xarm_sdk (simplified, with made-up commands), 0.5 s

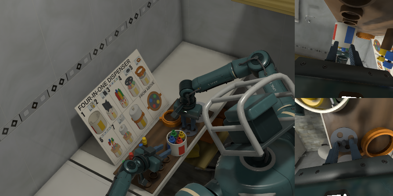R 518 -180 38, 0 0 -100, 92 38 0, 30. L 464 3 76, 13 -94 -33, 99 14 0, 30. Base. Camera -467 706 1450, 60 -42 -68, -64 -76 -9
right.set_servo_cartesian([518.4, -179.8, 38.4, 179.8, 0.1, 112.5])
right.set_gripper_position(228)
left.set_servo_cartesian([463.7, 2.6, 76.1, -179.3, 70.8, 98.6])
left.set_gripper_position(233)
base.move(0.0, 0.0, 0.0)

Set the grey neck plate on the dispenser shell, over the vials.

right.set_servo_cartesian([518.4, -179.8, 36.4, 179.8, 0.1, 112.5])
right.set_gripper_position(66)
left.set_servo_cartesian([463.4, 2.3, 76.0, -179.1, 70.8, 98.8])
